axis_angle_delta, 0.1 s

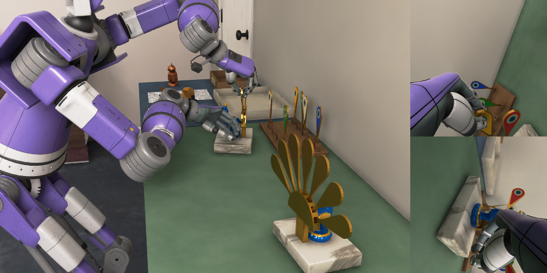R 479 149 880, 79 -29 -54, 36 93 2, 4, tips 15 37 124, 21 56 126, 4 56 125, -12 57 122. L 512 96 1037, 6 51 -86, -100 5 -4, 0, tips 16 -38 124, 24 -53 126, 7 -54 125, -10 -43 55. Base. Camera 542 -1119 1371, -11 93 -36, 99 11 -2

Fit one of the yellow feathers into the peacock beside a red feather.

right position: 0.0 0.0 0.0; gripper: 0.4; thumb: 0.0 0.0 0.0; index: 0.0 0.0 0.0; middle: 0.0 0.1 0.0
left position: 0.1 0.3 -0.2; rotation: -0.21 -0.79 0.58 0.9; thumb: 0.2 -1.0 -0.3; index: -0.1 0.5 -0.2; middle: -0.1 0.4 -0.2; ring: 0.0 0.0 0.0
base: 0.0 0.0 0.0
